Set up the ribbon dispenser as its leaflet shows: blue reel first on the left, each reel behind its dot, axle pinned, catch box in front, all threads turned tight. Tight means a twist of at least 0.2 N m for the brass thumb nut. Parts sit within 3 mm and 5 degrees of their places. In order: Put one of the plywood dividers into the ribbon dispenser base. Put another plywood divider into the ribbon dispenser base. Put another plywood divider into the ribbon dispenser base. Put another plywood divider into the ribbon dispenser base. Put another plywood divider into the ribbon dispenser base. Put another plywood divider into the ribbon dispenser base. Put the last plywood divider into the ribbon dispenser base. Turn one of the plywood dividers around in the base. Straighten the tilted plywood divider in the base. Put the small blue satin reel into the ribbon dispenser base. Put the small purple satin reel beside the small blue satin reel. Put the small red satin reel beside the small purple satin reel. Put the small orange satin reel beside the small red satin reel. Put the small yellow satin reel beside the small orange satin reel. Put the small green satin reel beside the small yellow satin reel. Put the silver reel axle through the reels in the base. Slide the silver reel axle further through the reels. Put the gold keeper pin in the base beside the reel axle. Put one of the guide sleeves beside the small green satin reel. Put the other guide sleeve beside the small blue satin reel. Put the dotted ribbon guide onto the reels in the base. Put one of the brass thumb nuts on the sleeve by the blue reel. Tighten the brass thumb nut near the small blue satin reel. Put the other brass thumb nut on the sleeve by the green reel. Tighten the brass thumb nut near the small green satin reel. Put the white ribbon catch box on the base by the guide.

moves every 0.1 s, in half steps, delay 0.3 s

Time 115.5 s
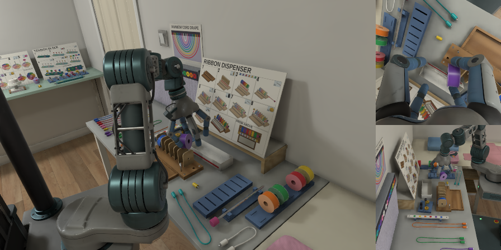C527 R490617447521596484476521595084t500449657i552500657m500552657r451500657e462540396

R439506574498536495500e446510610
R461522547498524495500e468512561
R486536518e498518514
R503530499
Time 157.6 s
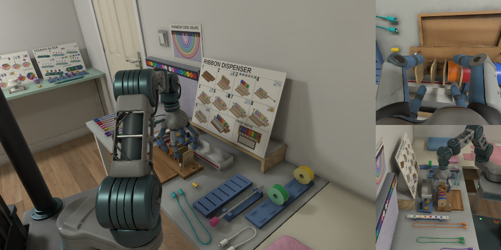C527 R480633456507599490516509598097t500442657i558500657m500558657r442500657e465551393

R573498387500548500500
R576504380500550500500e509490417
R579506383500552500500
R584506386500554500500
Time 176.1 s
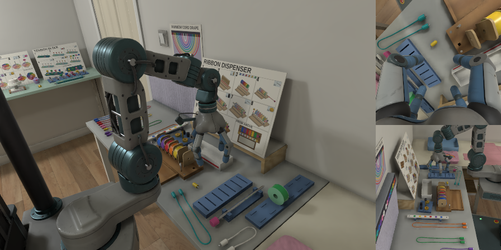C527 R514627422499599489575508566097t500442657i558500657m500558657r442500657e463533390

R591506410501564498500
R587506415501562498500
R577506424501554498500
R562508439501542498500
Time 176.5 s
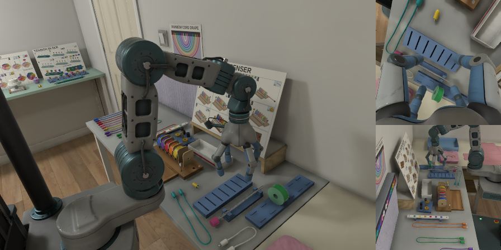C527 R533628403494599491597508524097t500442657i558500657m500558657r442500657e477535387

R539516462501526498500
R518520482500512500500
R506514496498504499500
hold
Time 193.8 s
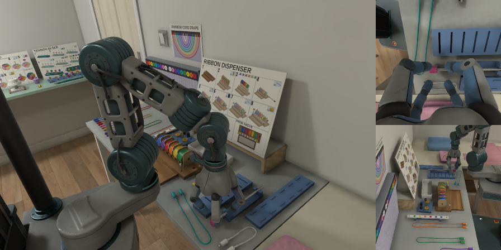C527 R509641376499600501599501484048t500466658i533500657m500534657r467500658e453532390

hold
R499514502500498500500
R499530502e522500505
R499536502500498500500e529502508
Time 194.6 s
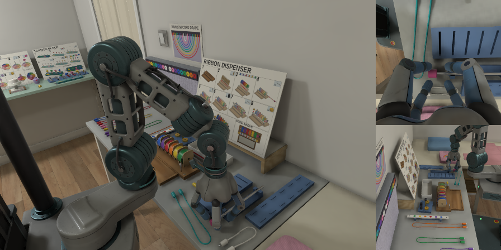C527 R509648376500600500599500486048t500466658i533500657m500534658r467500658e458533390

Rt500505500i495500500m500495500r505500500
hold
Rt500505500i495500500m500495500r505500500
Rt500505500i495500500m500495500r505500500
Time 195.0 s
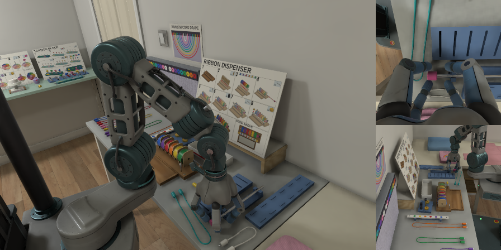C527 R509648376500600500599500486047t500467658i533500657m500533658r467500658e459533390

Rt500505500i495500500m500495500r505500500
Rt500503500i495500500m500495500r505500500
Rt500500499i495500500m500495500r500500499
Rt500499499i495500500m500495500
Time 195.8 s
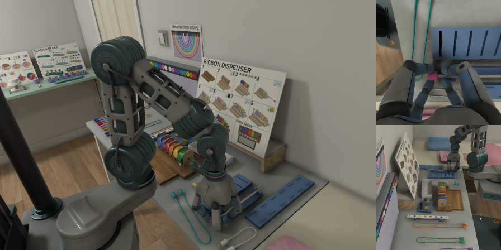C527 R509648376500600500599500486030t500472657i521500657m500521658r472500657e459533390

Ri495500500m500495500r499500500
Rt500502499i497500498m500497498r502500499
Rt500505498i493500496m500493496r507500497
Rt500507497i489500493m500489493r512500495
Rt500507498i488500494m500488494r512500496
Rt500506498
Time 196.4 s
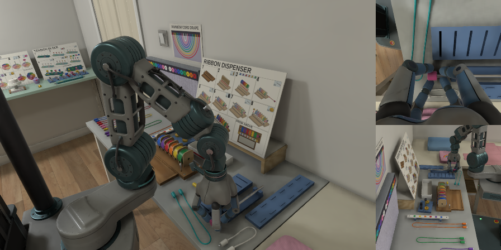C527 R509648376500600500599500486024t500474657i516500657m500516657r473500656e459533390

Rr509500497
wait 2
R502480501r510500496
R503464503500496500500e473498519
R508464516500472500500e477500523
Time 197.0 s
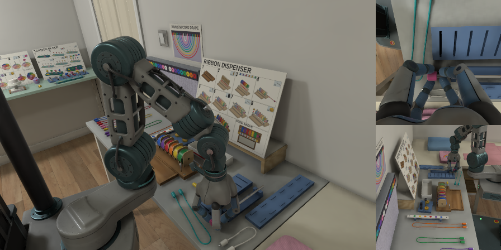C527 R509648376500600500599500486022t500474656i515500657m500516657r474500656e459533390

R516478530500444500500e493502517
R521488537500428500500
R523492540500422500500
R524492542503418499500
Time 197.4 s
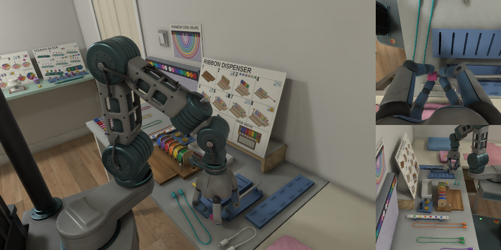C527 R510642379500600500600500499022t500474656i515500657m500516657r474500656e455533394

R525494543503418499500
R524494542502420501500
R523494544500420500500
R524492542501420498500i490501495m501490495r510501496
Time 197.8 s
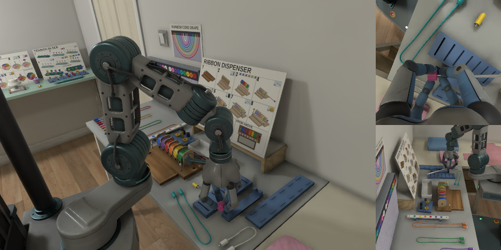C527 R515641387500600501584500554022t500474656i515500657m500516657r474500656e457533394

R523494540503424499500i490501495m501490495r510501496
R519504532502438501500i490501495m501490495r510501496
R512514522500458500500i490501495m501490495r510501496
R505514513501478498500i490501495m502490495r510501496
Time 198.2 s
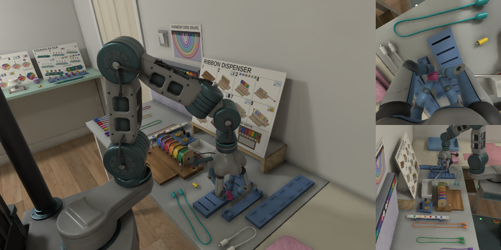C527 R520639396500600501540500591022t500474656i515500657m500516657r474500656e461534395

R499508508i490501495m502490495r510501496
R498504506i490501495m502490495r510501496
R496504505i490501495m502490495r510501496
R497502503i490501495m502490495r510501496
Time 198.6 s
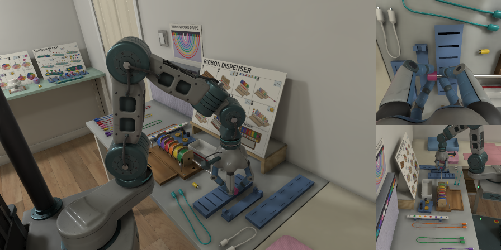C527 R522642400499600501514499599022t500474656i515500657m500516657r474500656e464534396

R497502503i490501495m502490495r510501496
R496502505i490501495m502490495r510501496
Ri490501495m502490495r510501496
Ri490501495m502490495r510501496
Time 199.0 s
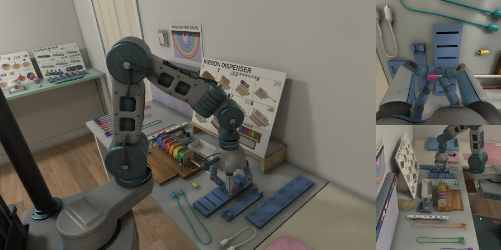C527 R521643401499600501515499599022t500474656i515500657m500516657r474500656e464534396

R499500502i490501495m502490495r510501496
Ri490501495m502490495r510501496
Ri490501495m502490495r510501496
Ri490501495m502490495r510501496
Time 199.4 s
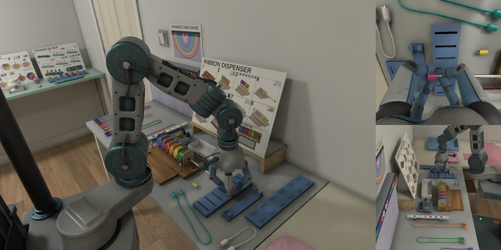C527 R521643402499600501515499599022t500474656i515500657m500516657r474500656e463534396

Ri490501495m502490495r510501496
Ri490501495m502490495r510501496
Ri490501495m502490495r510501496
Ri490501495m502490495r510501496
Ri490501495m502490495r510501496
R499498502i490501495m502490495r510501496
R498498506i490501495m503490495r510501496
R497498507498498499500i489501495m503490495r510501496
R494500508i489501495m503490495r510502496
R491500511t500506497i489502494m503490495r510502496
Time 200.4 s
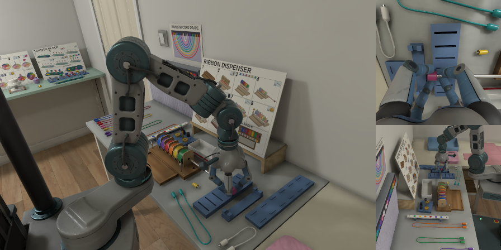C527 R520643402499600501515499599022t500474656i515500657m500516657r474500656e463534396

R487500516i489502494m503490495r510502496
R483500519i489502494m503490495r510502496
R480500528i490502495m503490495r510502496
R473498539i490502495m503490495r510502496
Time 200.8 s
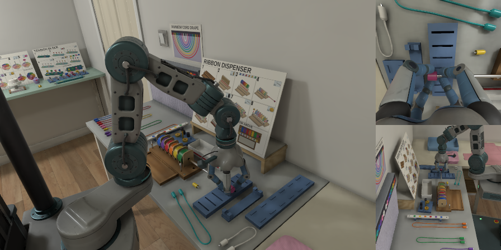C527 R519643404500600500514500599022t500475656i515500657m500516657r474500656e461534398

R466498546i490502495m503490495r510502496
R462500549i490502495m503490495r510502496
R462500549i490502495m503490495r510502496
R462500549i490502495m503490495r510502496
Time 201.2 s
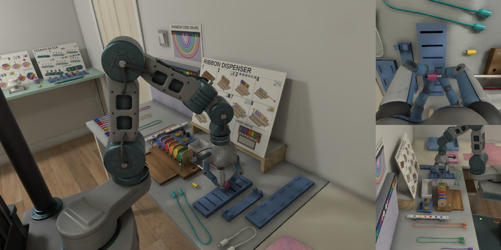C527 R514643411500600500514500599022t500475656i515500657m500516657r474500656e457534400

R462498549i490502495m503490495r510502496
R464498550501500503500i490502495m503490495r510502496e474500522
R464500550i490502495m503490495r510502496e476500520
R462500549i490502495m503490495r510502496
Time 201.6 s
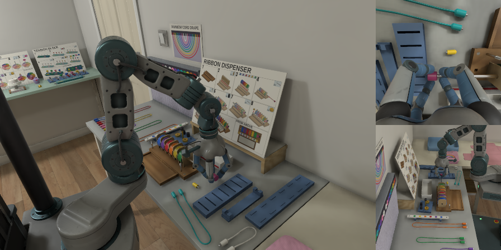C527 R506643422500600500514500599022t500475656i515500657m500516657r474500656e451533403

R466500546i490502495m503490495r510502496
R469500543i489502495m503490495r510502496
R475500533i490502495m503490495r510502496
Ri489502495m503490495r510502496
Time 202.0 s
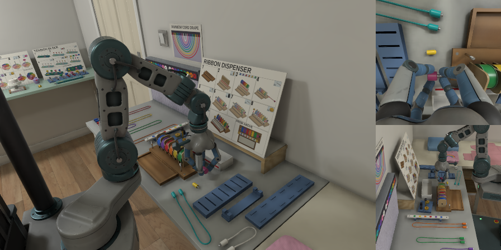C527 R498643432499600500514500599022t500475656i515500657m500516657r474500656e447533407

Ri489502494m503490495r510502496
Rt500505498i489502494m503490495r510502496
R500498500i489502494m503490495r510502496
Rt500504499i492502496m503492496r507502497
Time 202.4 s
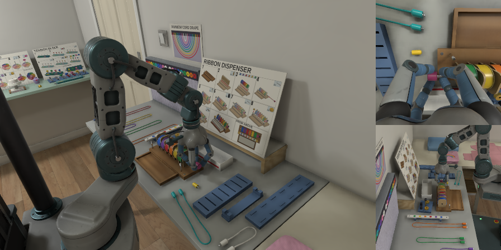C527 R494643437499600500514500599022t500475656i515500657m500516657r474500656e445534409

Rt500501500i497501499m501497499r502501499
Rt500499500i501500500m500501500r499500500
Rt500498500i502500500m500502500r498500500
hold
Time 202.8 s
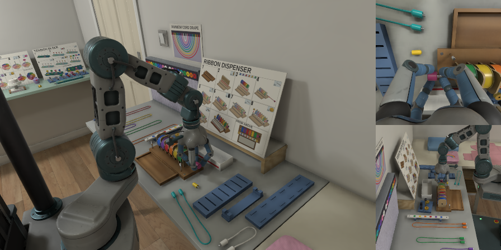C527 R494643437499600500514500599023t500474656i516500657m500516657r474500657e445534408

hold
R501496498501500498500
R504478495
R509462489t500503501i499500500m500498500r504500501
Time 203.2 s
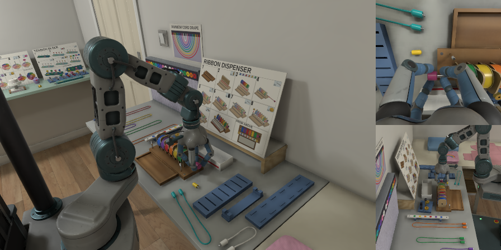C527 R494643437499600500514500599027t500472656i518500657m500518657r472500657e445534408

R523464471498502499500t500509501r510500501
R535478452t500510501r510500501
R535502452t500500499i497500499m500497499r502500499
R525522465t500502498i492500497m500493497r506500497
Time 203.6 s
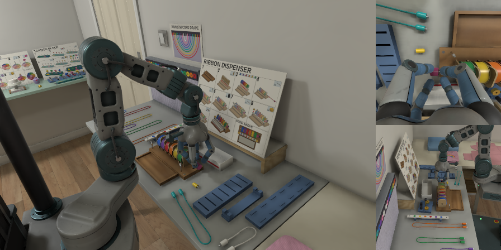C527 R496637435500600500514500599023t500475657i517500657m500517657r475500657e443533406

R507528488t500502500i499500500m500499500r502500499
R494522508t500507499i496500498m500496498r508500498
R484512522502500501500t500508498i494500497m500493497r510500497
R480504526504500502500t500507497i492500495m500491495r511500495
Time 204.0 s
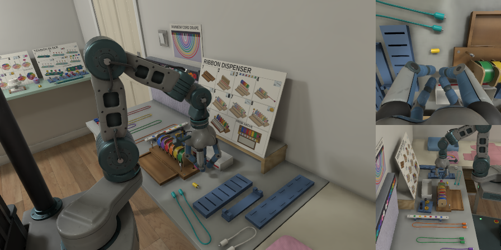C527 R502640427500600500515500599014t500480656i513500656m500513656r482500656e447533404

R479502526505500504500t500498501i502500501m500502501r497500501
R478502528505500504500t500499501i499500500m500499500r499500500
R480502528507500505500t500496502i503500502m500503502r497500502
R480500526t500501500i497500499m500497499r503500500
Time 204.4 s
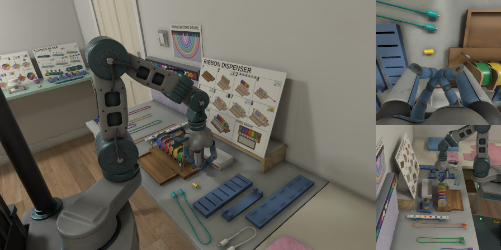C527 R498641432499600502515498599005t500486655i511500655m500511655r488500654e447533406

R488500514504500502500t500504498i493500496m500493496r508500497
R495500507t500506497i491500495m500492495r509500495
Rt500498502i505500502m500505502r496500502
hold
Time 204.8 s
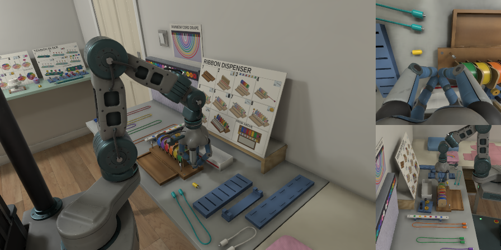C527 R494641437496600505515495599007t500485656i511500655m500511656r488500655e446533406

hold
hold
hold
R505472493i502500501
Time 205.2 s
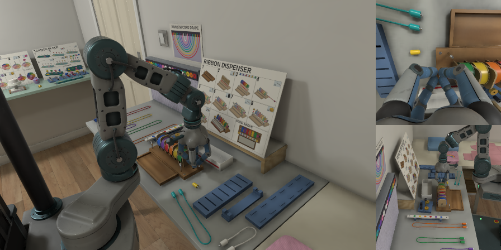C527 R494641438496600506515495599012t500484658i515500657m500515657r485500657e446533406

R508446490t500494499i508500501m500506500r494500500
R503430508t500493499m500508500r492500500
R493436538t500494500m500507500
R483460584498500499500
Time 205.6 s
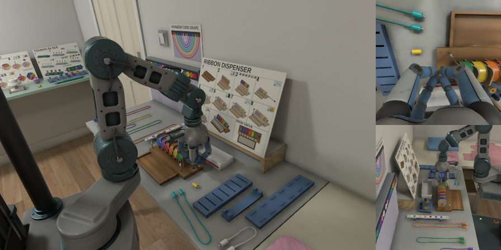C527 R495636436497600506515495599015t500482658i517500657m500517657r483500657e443533404

R474486619496502498500
R468500640496502498500e516512572
R467502642496502498500
R466502640499502497500
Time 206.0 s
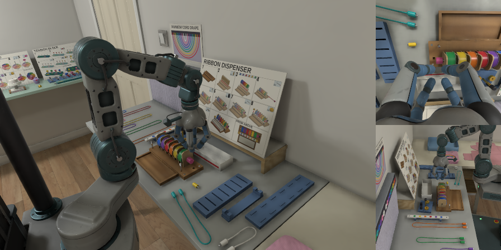C527 R492627451497600504516496599028t500476658i523500658m500523657r476500657e442533408

R469502639499502497500
R470502630499502497500
R471504616499502497500
R482512581
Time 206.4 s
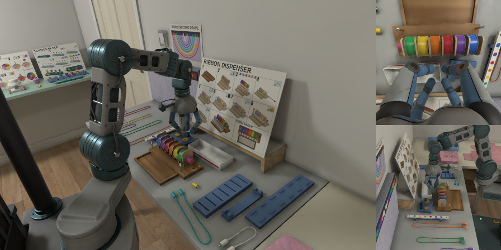C527 R485627480499600501517499598028t500476658i523500658m500524657r476500657e445538425

R490520546
R499516519
hold
hold
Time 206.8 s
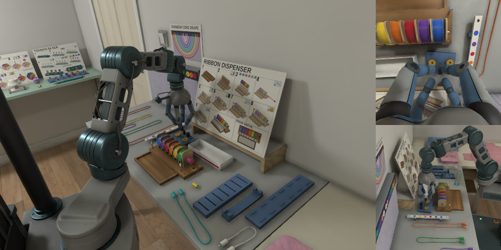C527 R481630498500600499518501598028t500476658i523500658m500524657r476500657e447545438

hold
hold
hold
R500512500
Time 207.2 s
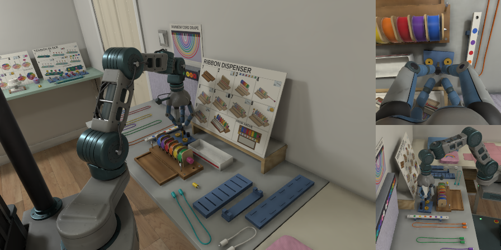C527 R481631499500600500518500598028t500476658i523500658m500524657r476500657e447545438

R500524500
R500528500
R499522497
R499512497
R500504500
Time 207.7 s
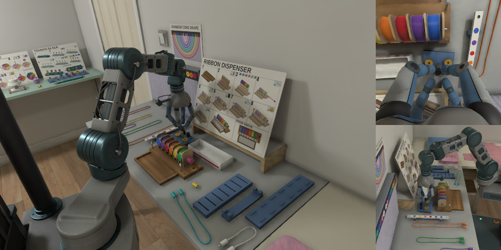C527 R481634499500600500518500598028t500476658i523500658m500524657r476500657e448546439

hold
Rt500505500i494500500m500495500r504500500
hold
Rt500505500i494500500m500495500
Rt500506500i494500500m500495500r504500501
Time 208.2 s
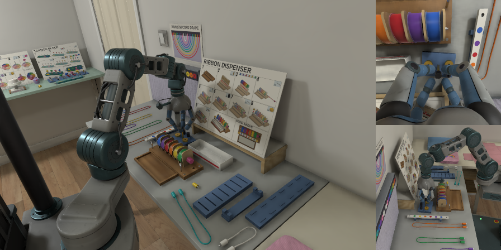C527 R481636499500600500518500598028t500476658i523500658m500524657r476500657e448546439

Rt500505500i494500500m500495500r504500501
Rt500506500i494500500m500495500r505500500
Rt500501500i499500500m500499500r506500500
Rt500504498i494500497m500495497r505500497
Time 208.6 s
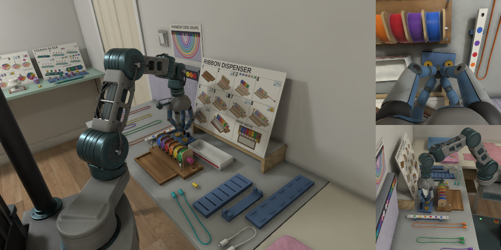C527 R481636499500600500518500598015t500483658i516500658m500518658r481500658e448546439

R500502500497500501500t500508495i487500492m500488493r512500493
Rt500511493i482500489m500483490r516500490
R500500500500500500500t500509495i486500492m500486493r513500493
R501498498t500508496i487500493m500487494
